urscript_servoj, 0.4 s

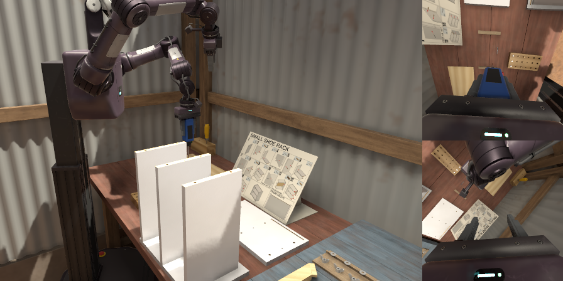R joints 146 25 -121 84 -60 57 -5, 526 -58 609, 10 39 -91, 20 89 41, 66. L joints 110 10 -110 102 -70 16 -64, 424 -10 300, 1 0 -100, -90 -43 -1, 42. Torso joints 812. Base. Camera 355 -1393 711, 12 94 -31, 99 -12 1
servoj([2.5565, 0.4288, -2.1129, 1.4656, -1.0475, 0.9970, -0.0885]) # right
rq_move(103) # right
servoj([1.9260, 0.1761, -1.9213, 1.7735, -1.2241, 0.2724, -1.1083]) # left
rq_move(158) # left
set_torso([0.812])
set_base([0.000, 0.000, 0.0000])

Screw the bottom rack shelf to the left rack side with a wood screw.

servoj([2.5562, 0.4259, -2.1117, 1.4633, -1.0476, 0.9979, -0.0872]) # right
rq_move(104) # right
servoj([1.8762, -0.0228, -1.8430, 1.8073, -1.2342, 0.2211, -0.8752]) # left
rq_move(181) # left
